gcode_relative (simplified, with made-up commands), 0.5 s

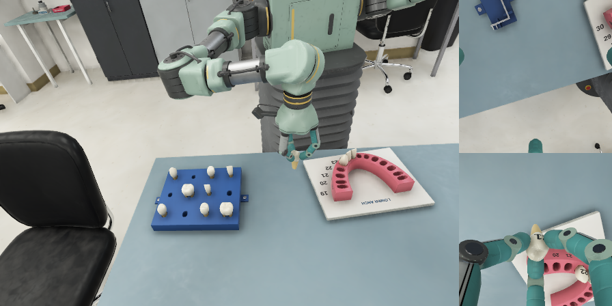R 480 -160 153, 0 0 -100, -59 81 0, 17, tips 0 -14 146, 16 9 146, -15 9 146. L 576 324 290, 0 0 -100, 0 -100 0, 142, tips 0 82 147, 71 -41 147, -71 -41 147. Base. Camera 987 -313 628, -76 -1 -65, 9 99 -13

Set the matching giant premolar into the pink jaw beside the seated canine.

T1 G91 G1 X-12.0 Y101.3 Z-1.6 A-0.3 B-0.3 C15.2 S2.6
T2 G91 G1 X0.0 Y0.9 Z-0.2
